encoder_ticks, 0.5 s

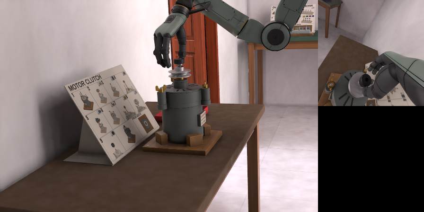R joints -28 19 107 30 -102 -42, 490 340 304, -1 0 -100, 13 99 -1, 55, tips 19 18 149, 31 92 150, 9 91 150, -13 48 80. Torso joints 758. Camera -480 1599 539, 62 -75 -24, -78 -63 -7
1734,2269,3266,2392,889,1568,55,19,18,149,31,92,150,9,91,150,-13,48,80,758

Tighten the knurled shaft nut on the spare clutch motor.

1682,2258,3282,2368,907,1607,49,21,25,148,31,92,150,9,92,150,-13,48,80,758
